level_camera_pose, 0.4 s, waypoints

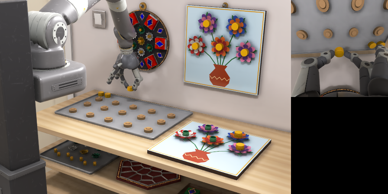R -71 620 2004, 8 98 19, -79 -6 61, 27, tips 0 -27 176, 30 112 167, 0 24 178, -30 112 167. Base. Camera 1527, 0 32 95, 100 -1 0
R482655751508598519421494561027t500500500i500500500m500500500r500500500 B500500500

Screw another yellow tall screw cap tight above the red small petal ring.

R504655721508598518423495564012t500502500m500496499
